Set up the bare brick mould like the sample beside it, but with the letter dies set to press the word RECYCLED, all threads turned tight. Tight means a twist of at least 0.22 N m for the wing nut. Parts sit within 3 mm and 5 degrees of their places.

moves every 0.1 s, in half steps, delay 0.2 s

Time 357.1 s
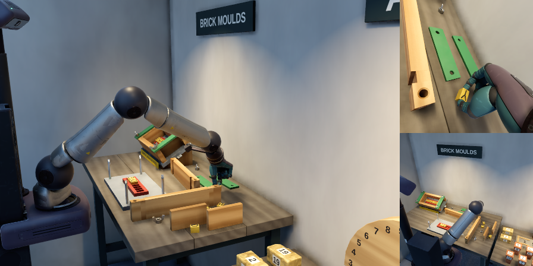C513 R512637610500600500537500593012t515528624i515566625m506543568r490540560l479539554e445543533

R390422511500410502500
R384438512500404502500
R382450512500404502500m500501499r499501499l500501499
R382462512500402502500
R382470512500402502500
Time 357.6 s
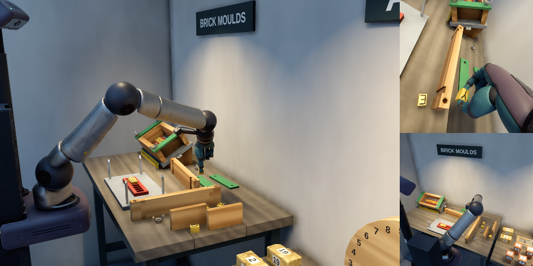C513 R494619612501600500485500599012t515527624i515566625m507543564r491541558l479540552e441540527

R382478512500402502500m500501499r500501499l500501499
R382484512500402502500
R382492512500402502500
R382500512500402502500
R382506512500402500500
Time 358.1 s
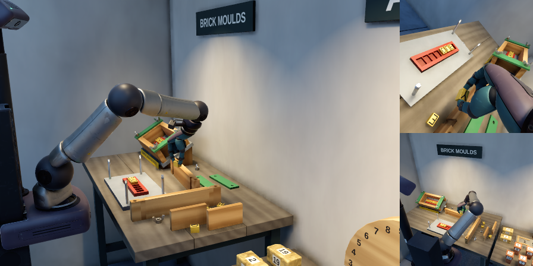C513 R470613614501600500427500568013t515527624i515566625m507545563r490542556l478542551e443542529

R382514512498402500500
R382524512498404500500
R384542512498406502500
R390564511500410502500
R410576507500426502500
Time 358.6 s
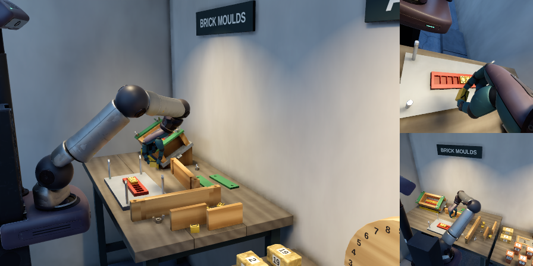C513 R447615617501600500400501506013t515527624i515566625m507545563r490542556l478542551e446544539

R439580505500450500500e528542552
R466564500500472500500
R484540498t500510498r500501500
hold
hold
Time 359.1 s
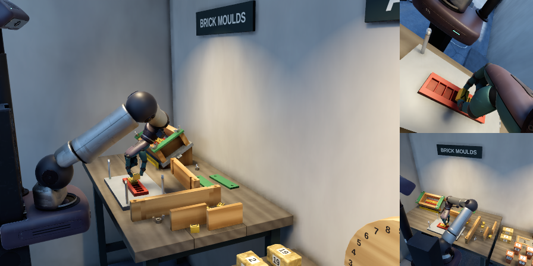C513 R431629619500600499408500460013t515527624i515566625m507545563r490542556l478542551e451551551

hold
hold
R498502498
R498508498
R499512496500498500500
R499512496
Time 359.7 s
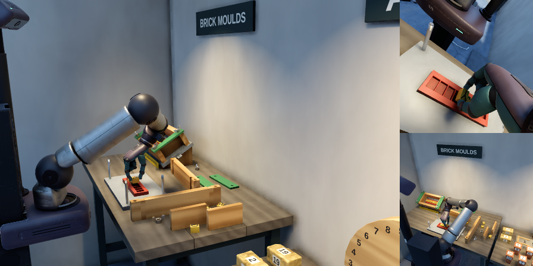C513 R430632619500600500409500458013t515527624i515565625m507545563r490543556l478542550e452552551

R499512496
R498514498
R498514498
R498514498
hold
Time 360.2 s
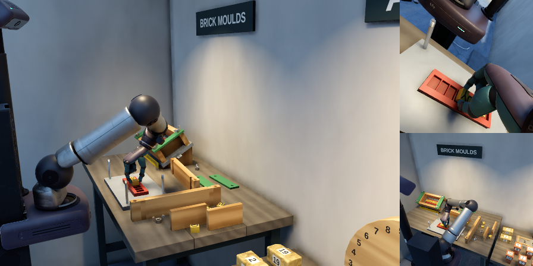C513 R430635619500600499409500458013t515527624i515565625m507545563r490543556l478542550e453553552

hold
Rt500512497i502493499
hold
R498498498
hold
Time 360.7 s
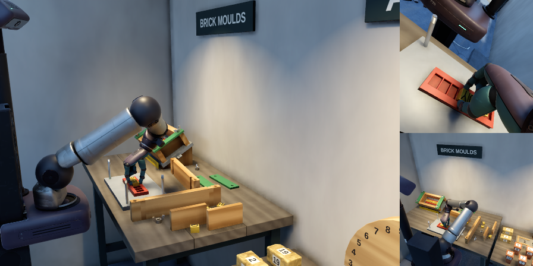C513 R430637619500600499409500458013t515526624i515565625m507545563r490543556l478542550e453554552

R498500498t500505499i500496499
Rt500499500i499500500
Rt500498500i500502500
R498496498t500496500i501504500
R502480496500502498500t500499500i501501500
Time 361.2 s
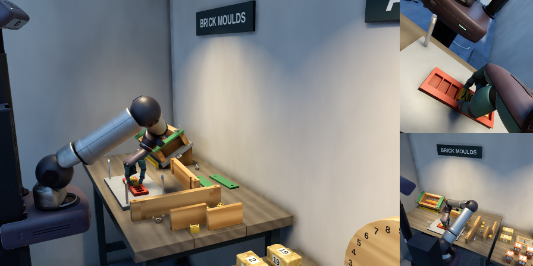C513 R430637619500600499409500458014t515526624i516566625m507545563r490543556l478542550e453554552

R507456495500506498500t500498500i500502500
R524436485500522498500t500494500i499506500m500499505r500499502l500498504
R552426468500546500500i499507500m500498507r500498506l500499503
R580428453502568500500t500496500m500498508r500499504l501498505
R600438442502584500500m500500506l501499503
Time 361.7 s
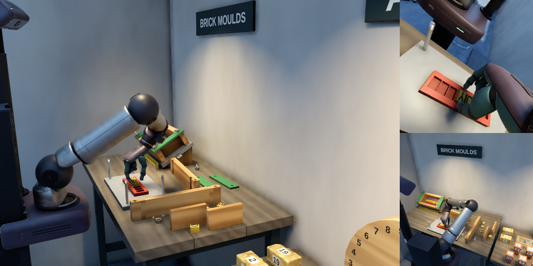C513 R431632618501600499408501461021t515522624i516571625m507545564r490543557l478541551e452551550

R606450438502590500500m500501504r500500502
R610460437500594500500l500500502
R610468437500594500500m500500501r500500502
R611474435500594500500r500500502l500500502
R611478435500594500500r500500502
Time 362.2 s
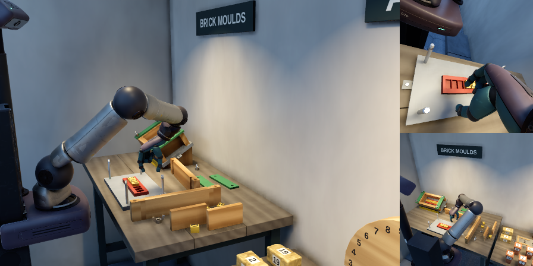C513 R449620608501600500401501515027t515518624i515576626m507544573r490541562l479539557e445543530

R611482435500594500500r500500502l500500502
R610488437500594500500
R610492437500594500500r500499501
R610496437500596498500l501500500
R610498437500594498500
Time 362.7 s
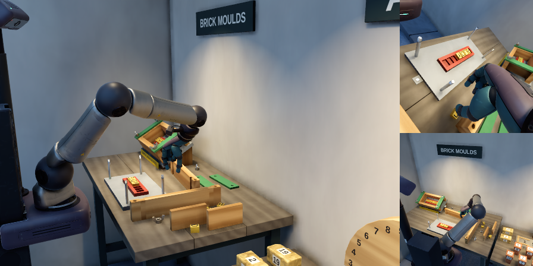C513 R472615595500600499431500572027t515518624i515576626m507544574r490541565l478539559e436539517

R610504437500594498500
R610510437500594498500
R608522437500594498500
R608534437500594498500
R595554445500582498500
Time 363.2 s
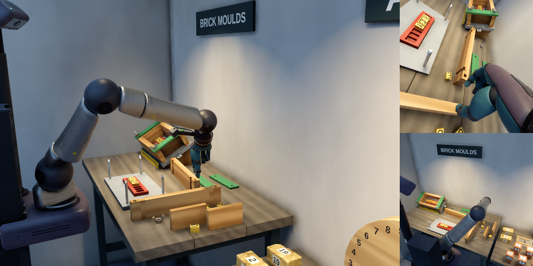C513 R495616583499600499490501600027t515518624i515576626m507544574r490540566l479539559e430536512

R572578458500564498500
R543590475500540498500
R520590486
R506570497
R500542500
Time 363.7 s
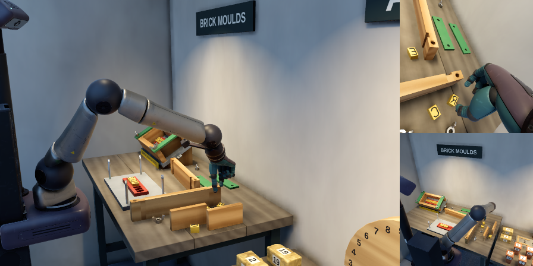C513 R513627572499600500542500591027t515518624i515576625m507544574r490540566l479539559e432537513

hold
hold
hold
hold
R496520501t501501500i500499500
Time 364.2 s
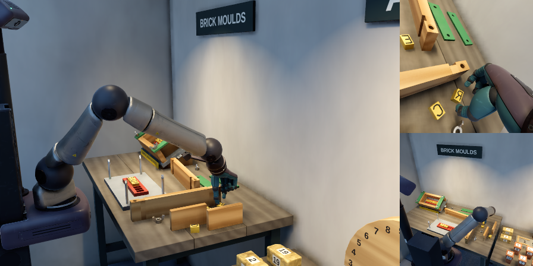C513 R514636572500600500545500589027t515518624i515576625m507544574r490540566l479539559e436541512

R496536503t500506500i499494500
R494538503t500512500i500488500
R496524503t500503500i500497500
Rt501507499i501493499m500500499r500500499l500500499
R498502500t501511497i502489497m500500497r500500497l500500497
Rt501512497i501488497
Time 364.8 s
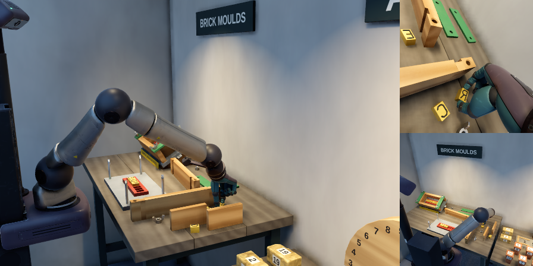C513 R513642573500600500545500590015t515526624i515568626m507544574r490540566l479539559e438543512

Rm500500497r500500497l501500497
Rm500500497r500500497
Rm500500497r500500497l501501498
Rm500500497r500500497l500500498
hold
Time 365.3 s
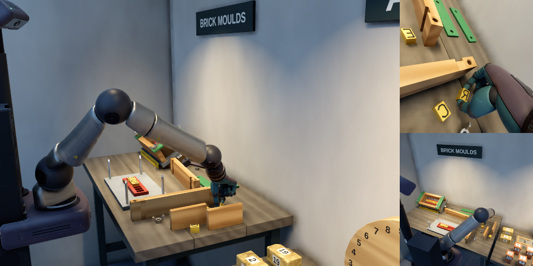C513 R513642572500600500545500590012t515528624i515566625m507544569r490540561l479539556e438544511

R498484500t500510498m500500497r500501497l500500498
R498458500
R499422506500510498500m500500497l500501498
R502392514500524500500
R502376534500544500500m500501498r499501499l500501499
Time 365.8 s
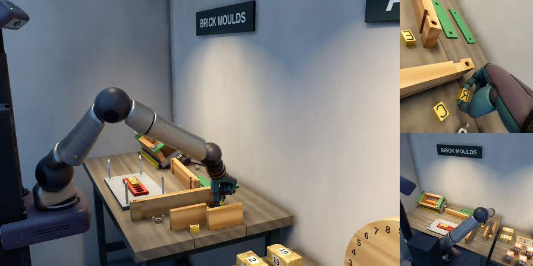C513 R513639572500600500545500589012t515527624i515566625m507544565r491541557l479540552e437543512

R502378563498562500500
R485392591500570500500
R461410608500566500500r500502499l500501500
R428432608502556498500
R400452596502544498500
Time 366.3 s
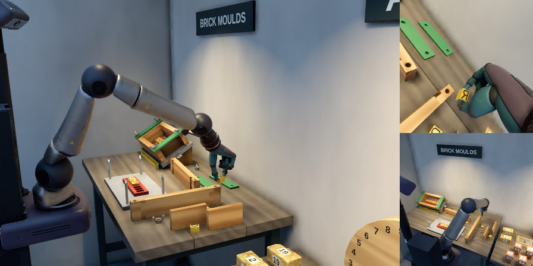C513 R513617583499600499572501569012t515527624i515566625m507545562r490542556l478541551e425527527

R377472580502532498500
R361490562500522500500
R353504545500514500500
R349514532500510500500
R346522521500508500500
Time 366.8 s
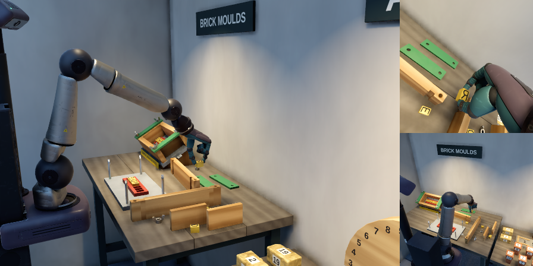C513 R492610601500600500588500548012t515527624i515566625m507545562r490543556l478542551e404516546

R347528514500506500500
R348536506500506502500
R351544500
R357554497
R366566492500502500500
